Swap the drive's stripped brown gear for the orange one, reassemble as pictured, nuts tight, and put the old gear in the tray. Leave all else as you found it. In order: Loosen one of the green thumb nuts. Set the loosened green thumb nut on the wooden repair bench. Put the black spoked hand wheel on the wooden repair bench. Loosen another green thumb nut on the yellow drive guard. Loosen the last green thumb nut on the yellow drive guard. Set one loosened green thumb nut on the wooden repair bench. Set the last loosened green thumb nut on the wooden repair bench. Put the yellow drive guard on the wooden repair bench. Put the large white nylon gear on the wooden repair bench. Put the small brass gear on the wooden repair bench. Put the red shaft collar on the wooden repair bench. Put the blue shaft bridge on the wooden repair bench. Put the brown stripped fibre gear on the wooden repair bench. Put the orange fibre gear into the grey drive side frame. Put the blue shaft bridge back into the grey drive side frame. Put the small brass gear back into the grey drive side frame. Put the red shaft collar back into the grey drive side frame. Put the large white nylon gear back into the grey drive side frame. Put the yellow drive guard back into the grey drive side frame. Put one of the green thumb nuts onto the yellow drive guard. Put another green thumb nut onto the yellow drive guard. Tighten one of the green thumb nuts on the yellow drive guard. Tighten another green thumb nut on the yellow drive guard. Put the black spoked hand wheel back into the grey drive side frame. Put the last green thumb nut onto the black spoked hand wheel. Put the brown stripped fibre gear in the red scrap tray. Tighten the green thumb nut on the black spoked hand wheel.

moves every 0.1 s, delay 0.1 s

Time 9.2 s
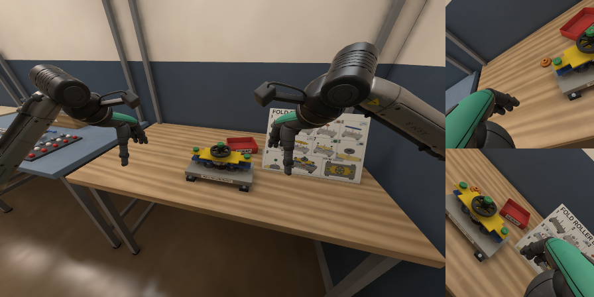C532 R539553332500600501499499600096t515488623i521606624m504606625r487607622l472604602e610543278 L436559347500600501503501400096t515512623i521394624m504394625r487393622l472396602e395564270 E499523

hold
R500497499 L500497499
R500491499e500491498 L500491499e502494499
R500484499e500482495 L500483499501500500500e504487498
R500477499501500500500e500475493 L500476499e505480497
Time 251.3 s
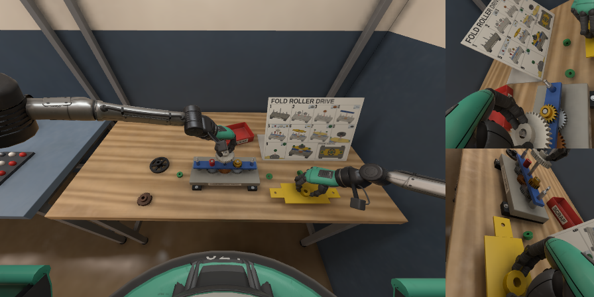C548 R583635320500600500419501559029t515524624i524568625m506568625r490542557l478541551e630539245 L503611347499600502423501436024t515473624i524434625m507434625r490457555l478458551e413532299 E500547

R504473519500499500500 L500520500
R506467522 L500517500
R506463525 L499516500
R506462526 L500513500
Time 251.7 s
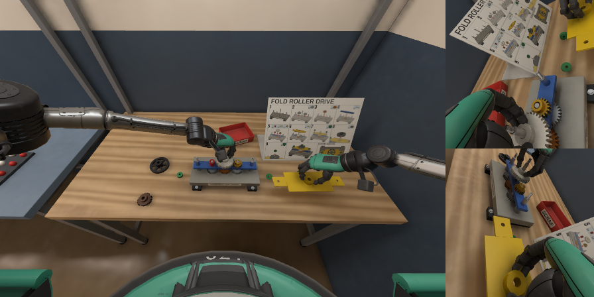C548 R585623328500600500419500558029t515524624i524568625m506568625r490542556l478542551e630537246 L503620346499600502423500436024t515473624i524434625m507434625r490457555l478458551e414536300 E500547

R506463524 L500511500
R506467522500499500500 L500508500
R505471519 L500506500
R503476516 L500503500
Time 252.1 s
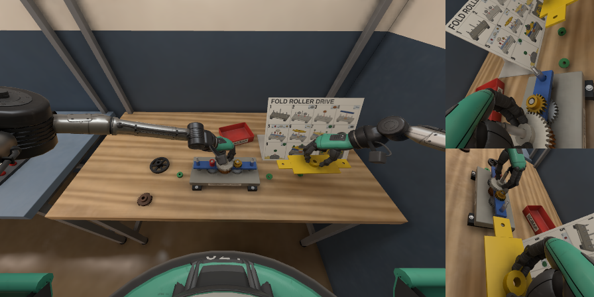C548 R588609337500600500418500557029t515524624i524568625m506568625r490542556l478542551e629536249 L504625347499600502424501436024t515473624i524434625m507434625r490457555l478458551e415539300 E500547

R503481512
R502488507
R501495503 L499501500
Lt502483495
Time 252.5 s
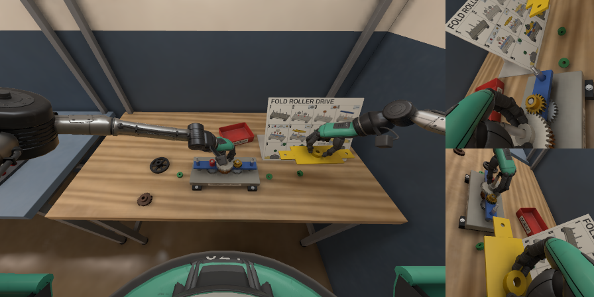C548 R589603342500600500418500557029t515524624i524568625m506568625r490542556l478542551e629535252 L504625347499600502424501436024t515473624i524434625m507434625r490457555l478458551e416540300 E500547

hold
R499498500 Lt502487497i499505499m499507498
R497492500 Lt500496499i500502499m500502499
R496486500 L499501500500501500500t500501500i500499500m500499500
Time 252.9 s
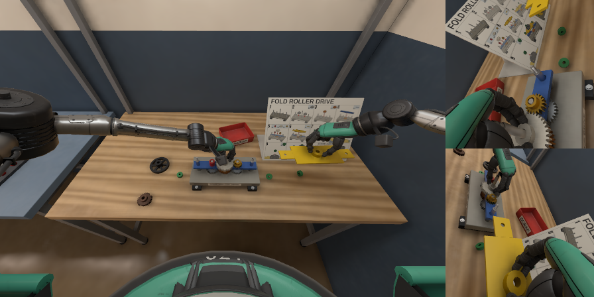C548 R589602342500600500418500557029t515524624i524568625m506568625r490542556l478542551e629535252 L504625347499600502423501436024t515473624i524434625m506434625r490457555l478458551e415540300 E500547

R497488500 L499501500500500500500t500501500i500499500
Lt500502500i500498500m500498500
Lt500502500i500498500m500498500
L500499500500501500500t500506500i500494500m500494500r500501501l500501501
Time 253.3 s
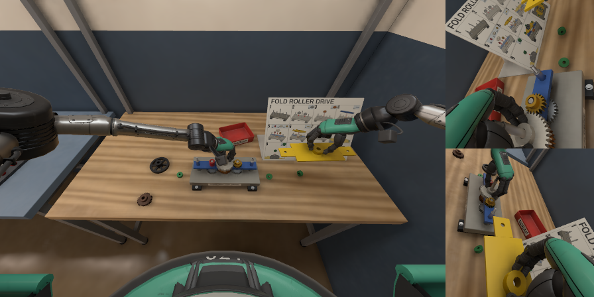C548 R588599342500600500418500557029t515524624i524568625m506568625r490542556l478542551e629534252 L503625347499600502423501436028t515475624i524432625m507432625r490457555l478458551e415540300 E500547

L500492499t500507500i500494500r500501502
L500483499500500500500i500496500r500502506l500501504
L500474500t500501500r500501504l500501504
L500469500r500502507l501501506e496480499
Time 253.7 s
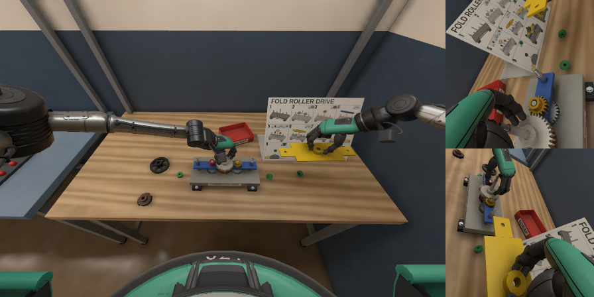C548 R588599342500600500418500557029t515524624i524568625m506568625r490542556l478542551e629534251 L503621346499600502423501436040t515482624i524426625m507426625r490459559l478460553e415538300 E500547

L500466500r500501505
L497466500r500501505l501501504
L485468499499499500500r500500502l500500502
L470474498499498500500
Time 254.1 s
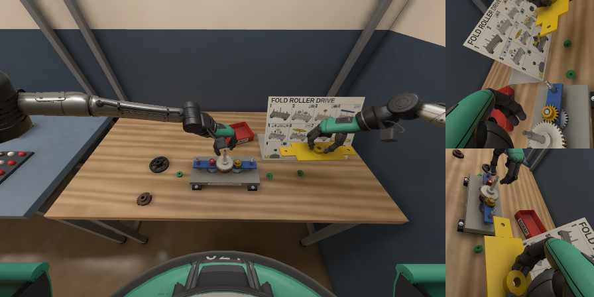C548 R588598342500600500418500557029t515524624i524568625m506568625r490542556l478542551e629534251 L502606346499600502423501436039t515481624i524426625m507426625r490460565l479461559e412529298 E500547

L456487498e468492478
R496498500 L448500498499498500500e464497473
R485496501 L445511498e466503472
R472495501 L446517498499498500500e469507471
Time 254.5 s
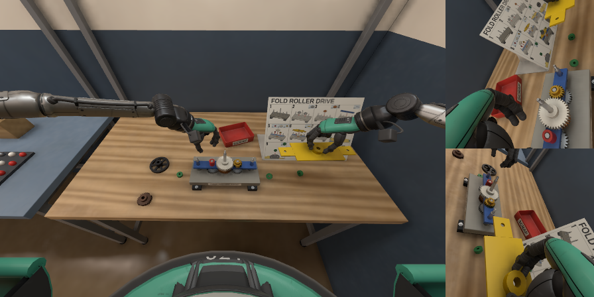C548 R587598342500600500418500557029t515524624i524567625m506568625r490542556l478542551e629534252 L484603346499600502425501434039t515481624i524426625m507426625r490460566l478461559e400526290 E500547

R460495502 L447519498e472508471
R452497503 L449521497499499500500
R447501503 L458530498499498500500
R445499504500501500500e490494527 L468538499
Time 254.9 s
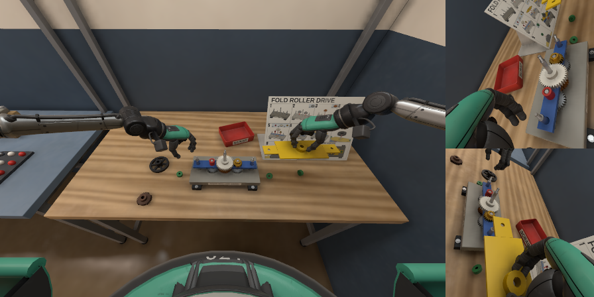C548 R570597343500600499418501557029t515524624i524567625m506568625r490542556l478542551e627533257 L462611344500600501427500432039t515481624i524426625m507426625r490460566l478461559e388529277 E500547

R445500503e487493530 L478542499500498500500
R445499503e484493532 L485541499
R445501503e481494534 L490537499500499500500
R445499503 L491531500500499500500
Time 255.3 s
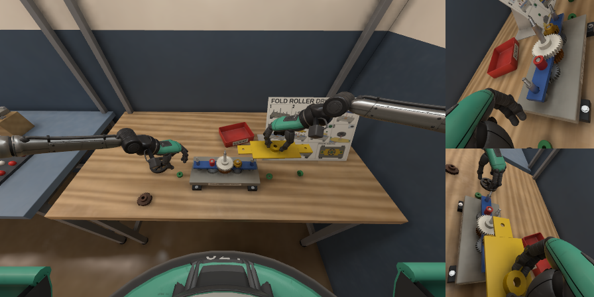C548 R546598344501600499419501558029t515524624i524568625m506568625r490542556l478542551e622532269 L454629344500600500428500430039t515481624i524426625m507426625r490460566l478461559e387535276 E500547

R446500503 L492527499e501517499
R447499503 L494520499500499500500
R451499502500501501500 L496512499
R456500502
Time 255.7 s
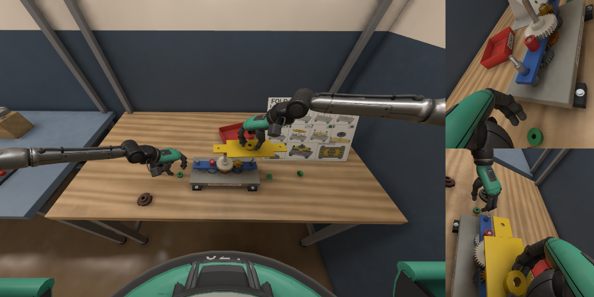C548 R524599346501600499419501558029t515524624i524568625m506568625r490542556l478542551e612530284 L451639344500600500429500429039t515481624i524426625m507426625r490460566l478461559e388542277 E500547

R463500502 L500500500
R467499502
R473499501e481497514
R478499501
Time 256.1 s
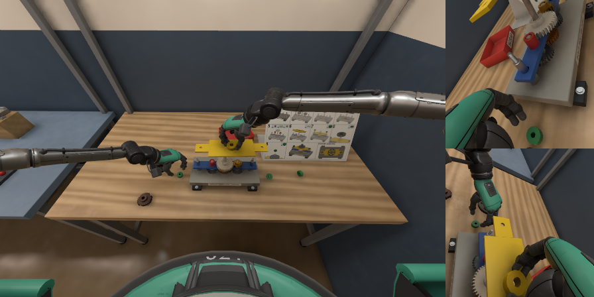C548 R508599346500600498419501559029t515524624i524568625m506568625r490542556l478542551e601530293 L451640344500600500429500429039t515481624i524426625m507426625r490460566l478461559e388542277 E500547

R488499501
R496498500
hold
hold
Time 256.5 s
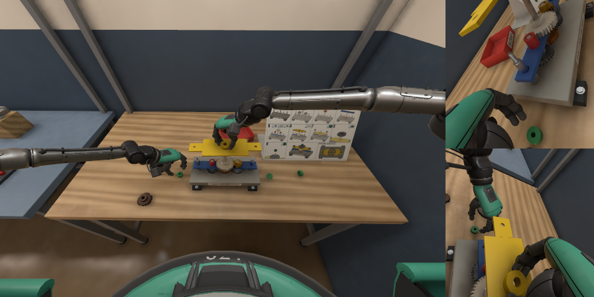C548 R504599347500600498419501559029t515524624i524568625m506568625r490542556l478542551e596529296 L451639344500600500429500429039t515481624i524426625m507426625r490460566l478461559e388542277 E500547

hold
hold
R500502499 L501507500t500498500m500501500
R500505499500501500500 L502514500t501492499i500503500m500504499r500500499l501500499
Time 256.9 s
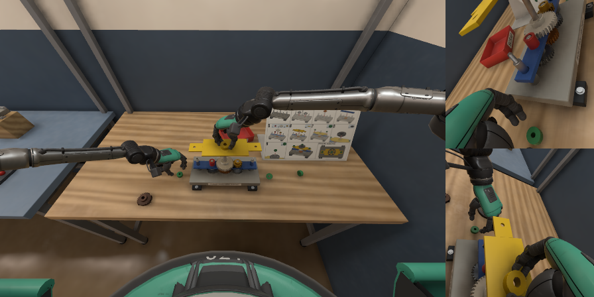C548 R504599347500600498419501559029t515524624i524568625m506568625r490542556l478542551e597529296 L451639344500600500429500429039t515480624i524426625m507426625r490460566l478461559e388542277 E500547

R501508499 L502516499t500498500i500500501m500501500r500500501l501500500
R500508499500501501500 L501513500t500493499i499503500m500504499r500500499l501500499
R500508499 L501511500t500503500i500500501m500499500r500500501l500500501
R500508499 L501508500i500500499
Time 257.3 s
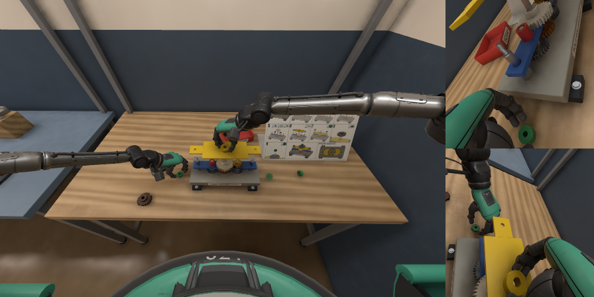C548 R504603346499600498420500560029t515524624i524568625m506568625r490542556l478542551e596531296 L451646344500600500429500429031t515475624i523428625m507429625r490460566l479461559e390545279 E500547

R500509499 Li500499500
R500509499 L500501500
R500506500
R500504500
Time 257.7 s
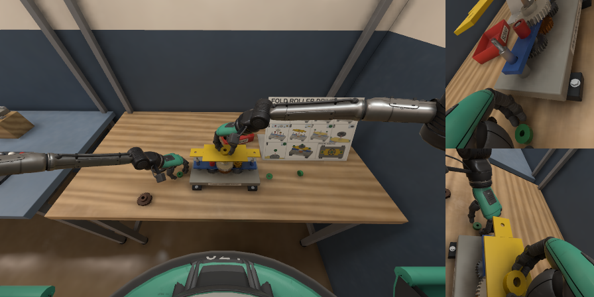C548 R504607346499600498420500560029t515524624i524567625m506568625r490542556l478542551e596533297 L452647344500600500429500429036t515479624i523427625m507428625r490460566l479461560e391546279 E500547

R500504500
R500504499
R501503499
R501503499
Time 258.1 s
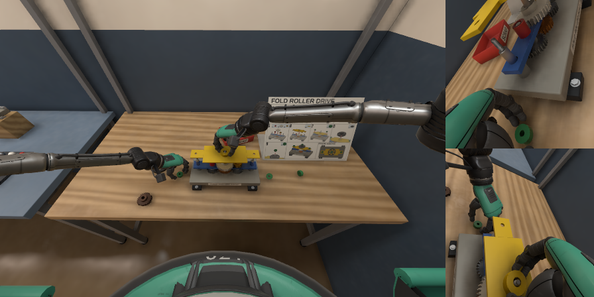C548 R504609346499600498420500560029t515524624i524567625m506568625r490542556l478542551e596534297 L452647344500600500429500429036t515479624i523427625m507428625r490460566l479461560e391546279 E500547

hold
hold
hold
hold
R500504500500499502500 Lt500498500i500503500m500502500
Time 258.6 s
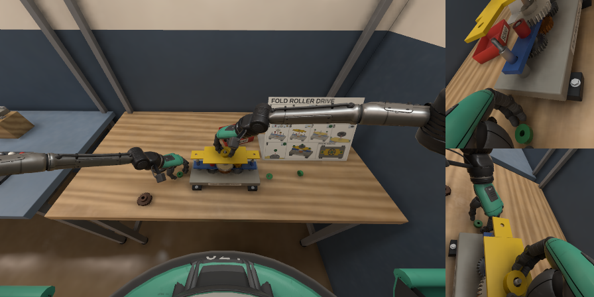C548 R504610346499600498420500560029t514524624i524568625m506568625r490542556l478542551e596534297 L452648344500600500429500429036t515479624i523427625m507428625r490460566l479461560e391546279 E500547

R501508500499498503500e500504500 Lt500496500i500505500m500504500
R501509500499498503500e500503500 Li500505500
R500506500 Lt500497501i500505500m500504501
R500503500500501501500 Lt500497501i500505500m500504501
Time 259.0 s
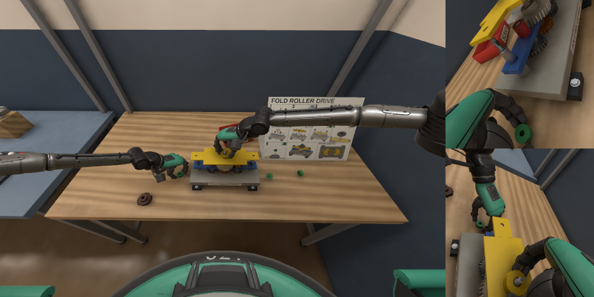C548 R504612346496600497419498558029t514524624i524568625m506568625r490542556l478542551e596536297 L452647344500600500429500429029t515476624i523432625m507431625r490460566l479461560e391546279 E500547

R500500500500504500500 Lt500497500i500505500m500505500
R500499500500506500500 Lt500494500i500505500m500506500
R500499500501505500500 Lt500499500i500500499m500506500
R500500499500501499500 Lt500498499i500502499m500501499
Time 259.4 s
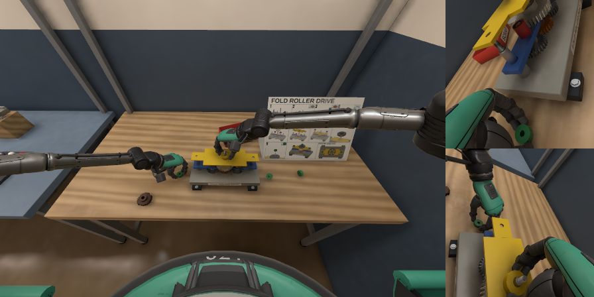C548 R504613347495600497421498562029t514524624i524567625m506568625r490542556l478542551e596536297 L452647344500600500429500429023t515474625i524436626m507436626r490460566l479461560e391546279 E500547

R499502499500497498500 Lt500491498i499505499m499503498r500500499l500500499
R499504500500497497500 L500498500t501484495i499508498m499505497r500500497l500500497
R499505500 L500496500t501486496l501500497
R500502500500500499500 L500491500r500500497
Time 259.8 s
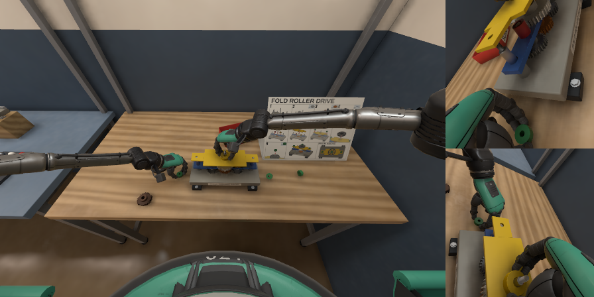C548 R504615346498600498421500561029t514524624i524567625m506568625r490542556l478542551e595536298 L452647344500600500429500429021t515473624i524437626m506437625r490460565l478461559e391546279 E500547

R500500499 L500487499t501487497i499508498m500506498r500500497l501499498e497491498
L500482499l500500498
Rt503517496r500501499 L500479499r500500497l500500498
L501486499t502486497r500500497l500500498
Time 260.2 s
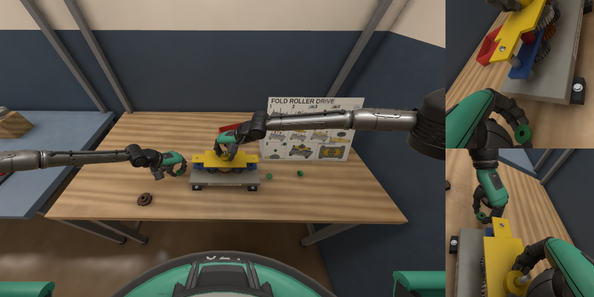C548 R504616346499600497421501561029t514524624i524567625m506568625r490542556l478542551e594537298 L451642344500600500429500429020t515472624i524437626m506437625r490460562l479460555e389544278 E500547

L500494500t502485496m500506497l500499498
Lr500499497l500499498
Li498509497m500507497l500499498
R500499500 Lt502484495l500499498
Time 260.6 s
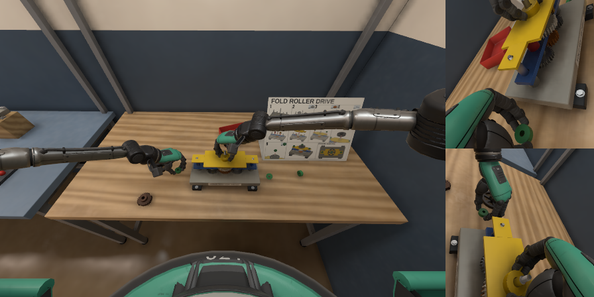C548 R504616346499600497421501561029t515524624i524567625m506568625r490543556l478542551e594537298 L452639344500600500429500429020t515472624i524437626m506437625r490460559l479459553e388542277 E500547

R500505500 Lr500499499
R500510499 Lt502483495
R500508499
Lr499499499
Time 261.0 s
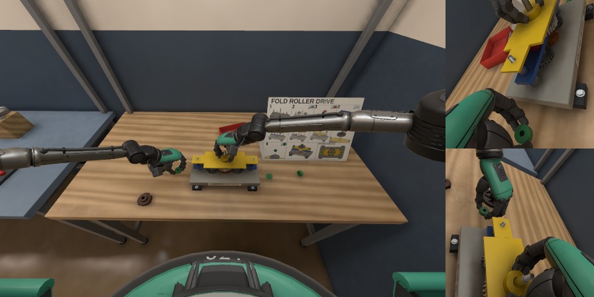C548 R504618347499600497421501561029t515524624i524567625m506568625r490543556l478542551e594538298 L452639344500600500429500429020t515472624i524437625m506437625r490459557l478458551e388542277 E500547

Li499510497
Lt502482495m500508497r500499499
R500500500t502513497i499494498m499494498
Rt501504499i500498499m500498499
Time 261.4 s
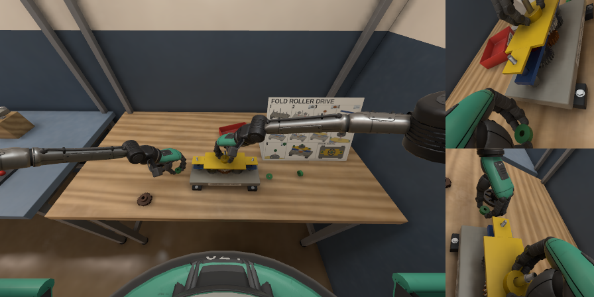C548 R504619347499600498421500561029t515524624i524567625m506568625r490543556l478542551e594539298 L452639344500600500429500429020t515472624i524437625m506437625r490458556l478458551e388542277 E500547

Rt500499500i500501500m500501500
Rt500499500i500501500m501501500
Rt500498500i500502500m500502500
Rt500498500i500503500m500503500
Rt500495500i500506500m500505500r500499501l500499501
Rt500496500r500499502l500499504
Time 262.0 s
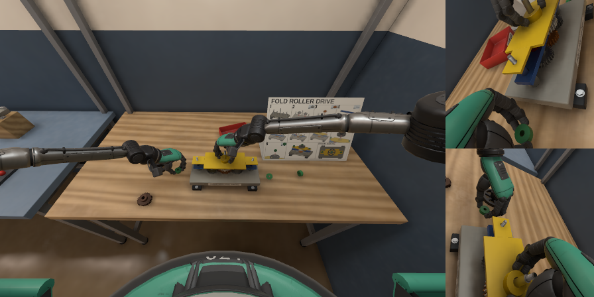C548 R504619347499600498421501561035t515521624i524571625m506571625r490543556l478542551e593539298 L452639344500600500429500429020t515472624i524437625m507437625r490458556l478458551e388542277 E500547

Rt500498500r500498506l500499503
Rr500499504l501499506
R500499500r500497504 Lt503482495r499499500
R500492500r500498503
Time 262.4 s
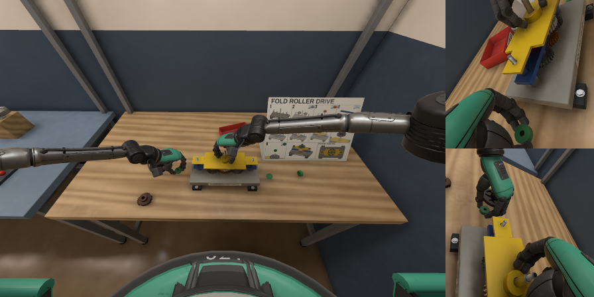C548 R504619347499600497421501561042t514518624i524575625m507575625r490541561l478540556e593539298 L452639344500600500429500429020t515472624i524437625m507437625r490458556l478458551e388542277 E500547

R500483500r500499503l500500502
R501475500r500500502
R501471499r500500502e504483498
R504466499501501499500r500500502l500499501
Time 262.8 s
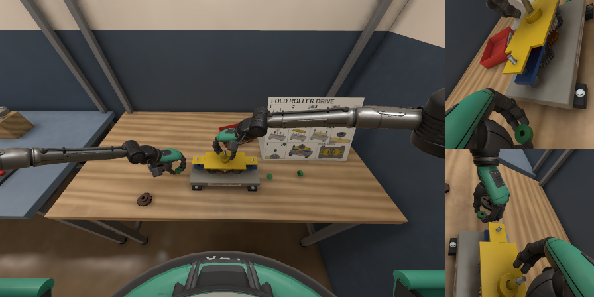C548 R504612347499600498421500561042t514518624i524575625m507575625r490539564l478540559e595536298 L452639344500600500429500429020t516472624i524437625m507437625r490457556l478458551e388542277 E500547

R510466498503502499500
R527477495504503498500r500501501
R544492492505503498500
R552505490505504498500
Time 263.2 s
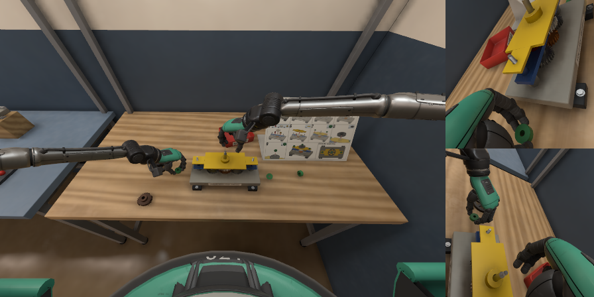C548 R512600345501600503423499563042t514518624i524575625m507575625r490540566l478539560e601529293 L452639344500600500429500429020t516472624i524437625m507437625r490457556l478458551e389542277 E500547

R553511490505504498500e535504465
R551516490505504498500e530504465
R549518490505504497500
R547518490505504497500
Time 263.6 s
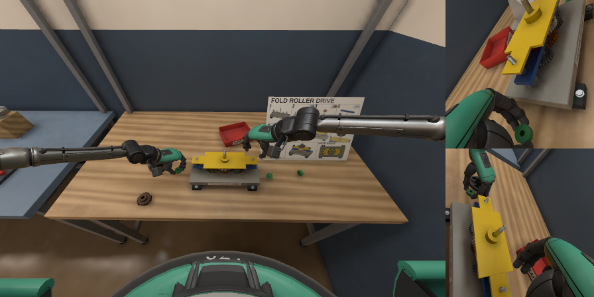C548 R534605342503599511427495568042t514518624i524575625m507575625r490540566l478539560e616531279 L452638344500600500429500429020t516472624i524437625m507437625r490457556l478458551e388542277 E500547

R546520491504503498500 L500500500
R542521492504503498500
R536523493504503498500
R529522494504503498500
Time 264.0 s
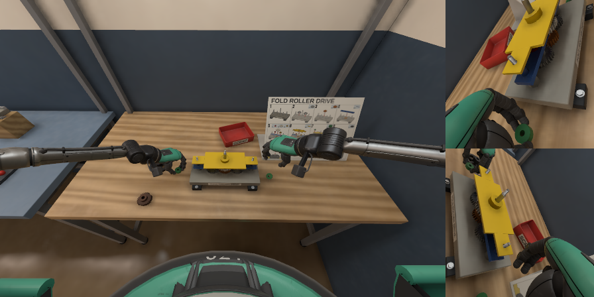C548 R552614339507598517430493571042t514518624i524575625m507575625r490540566l478539560e625535264 L452639344500600500429500429020t516472624i524437625m507437625r490457556l478458551e388542277 E500547

R525519495503502499500
R521515496503502499500
R517512497502502499500
R509507498
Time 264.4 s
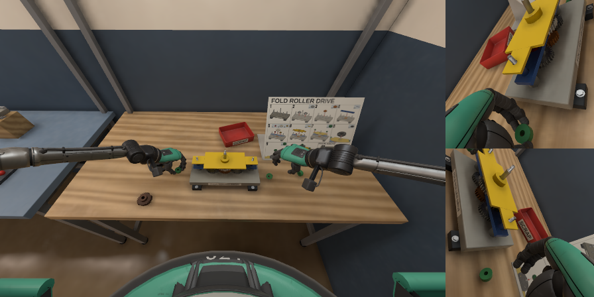C548 R563621337509597521432490573042t514518624i524575625m507575625r490540566l478539560e627538256 L452639344500600500429500429020t516472624i524437625m507437625r490457556l478458551e388542277 E500547

hold
R500500500
R500500500
hold
Rt501497501i499505502m499496498
Rt500488502i496515502m499483488
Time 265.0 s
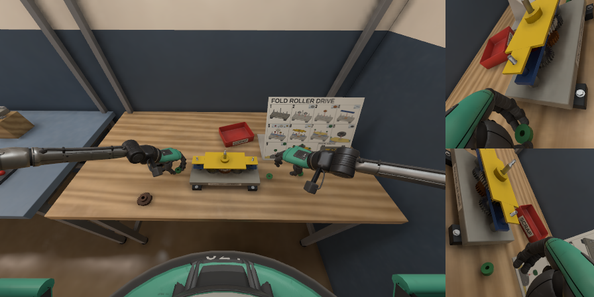C548 R564623336510597522433491573042t514518624i524575625m507575625r490540566l478539560e628538255 L452639344500600500429500429020t516472624i524437625m507437625r490457556l478458551e388542277 E500547

Rt500477500i495524500m499471468
Rt500474498i494524497m500475458
Ri494516496m501486467 Lt503482495i498511497m499507498
Rt501490498
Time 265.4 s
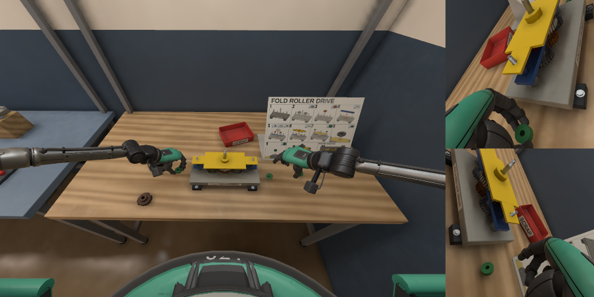C548 R564623336510597522433491573060t515498625i519598626m505547595r490540566l478539560e628538255 L452639344500600500429500429020t516472624i524437625m507437625r490457556l478458551e388542277 E500547

Ri498502499m501498493
Rm500500495
hold
hold
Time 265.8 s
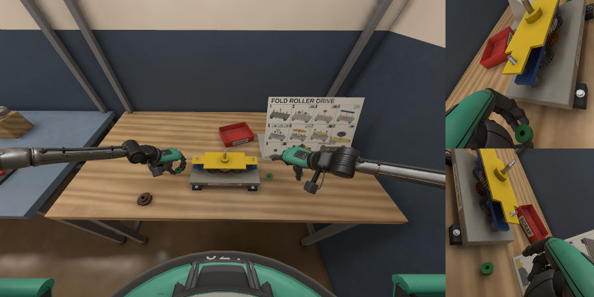C548 R564623336510597522433491573071t515488623i515606623m506543576r490540566l478539560e628538255 L452639344500600500429500429020t516472624i524437626m506438625r490457556l478458551e388542277 E500547

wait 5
Lt501482495
hold
hold
hold
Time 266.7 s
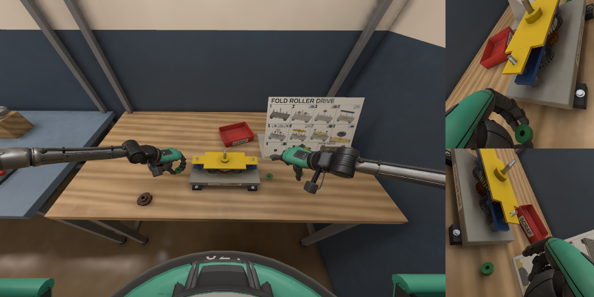C548 R564623336510597522433491573072t515488623i515605624m506544575r490540566l478539560e628538255 L452639344500600500429500429020t516472624i524437626m506438625r490457556l478458551e388542277 E500547

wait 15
Li497512496m500507497
hold
hold
hold
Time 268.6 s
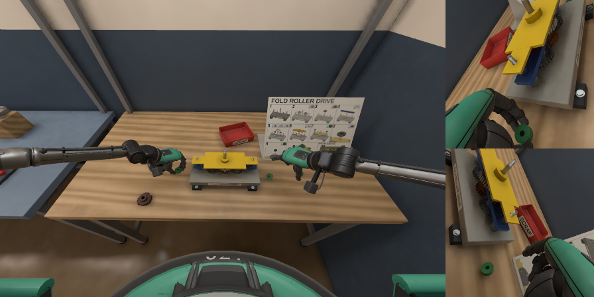C548 R564623336510597522433491573072t515488623i515605624m506544575r490540566l478539560e628538255 L452639344500600500429500429020t516472624i523437626m506438625r490457556l478458551e388542277 E500547

hold
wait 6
R497506502t500501500i500496501 Lt501482495i499511496
R493512504t500506501i500487502
R492514505t500511501i500482502
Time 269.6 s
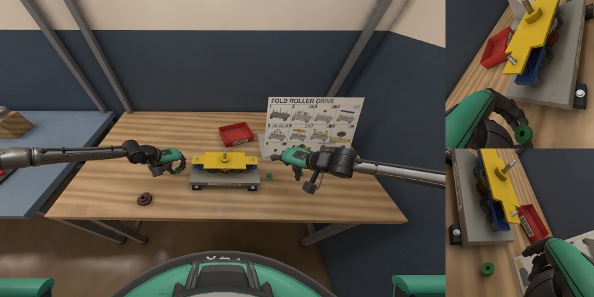C548 R563624337510597521433491573070t516489623i515603624m506543575r490540566l478539560e627539256 L452639344500600500429500429020t515472624i523437626m506438625r490457556l478458551e388542277 E500547

R493513505t500515501i500485501
R493512505501501500500t500513500i500488500
R493511504t499512500i499489500
R493511503t499513500i499489500e495504511
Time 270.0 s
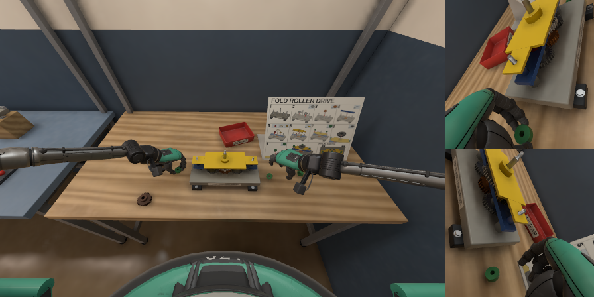C548 R560630339510597522433490574044t516505624i515584626m506543575r490540566l478539560e625541261 L452639344500600500429500429020t515472624i524438625m506438625r490457556l478458551e388542277 E500547

R494510504t500513500i500495500
R495509504t500501500
R495510503t501503500i501493499m500500499l501500499
R495509503t500499500i500497500l501500500
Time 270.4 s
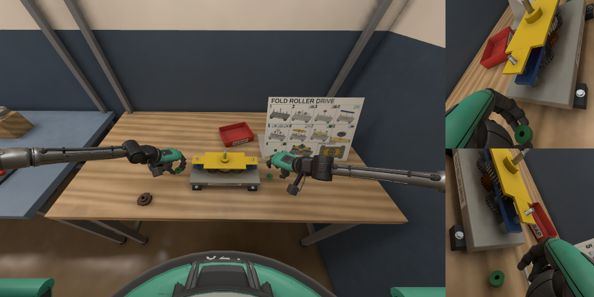C548 R558634341510597522433490574030t515515624i515577626m506543575r490540566l478539560e623543266 L452639344500600500429500429020t515472624i524438625m506438625r490457556l478458551e388542277 E500547

R495508502t500504500
R496507502t500502500i500499500
R496507502t500508499i500492499m500500499r500500499l500501499
R497506502500501500500t500503500i500501500m500500501r499500500l500501500
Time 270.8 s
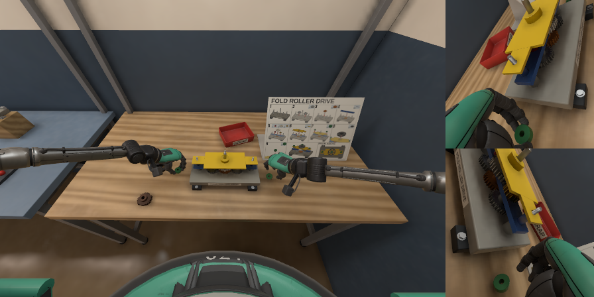C548 R556638342510597522433490574026t515517624i515573625m506543574r490540566l479539560e621546268 L452639344500600500429500429020t515472624i524438625m506438625r490457556l478458551e388542277 E500547

R498505502
R498503501r500500501l500500501
R499501500t500499500
hold
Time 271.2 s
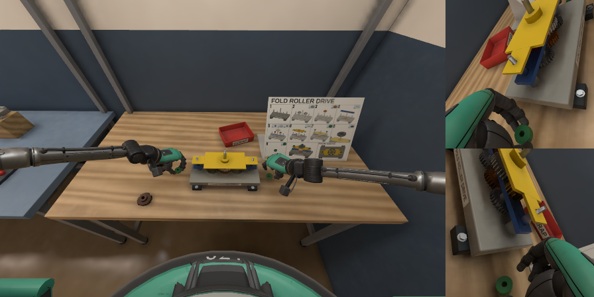C548 R555640343510597522434490574024t515520624i515574626m506543574r490540566l479539560e620548270 L452639344500600500429500429020t515472624i524438625m506438625r490457556l478458551e388542277 E500547

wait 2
R500505500500502500500
R500510499500503500500
R500511499500504500500
R500510499500503500500
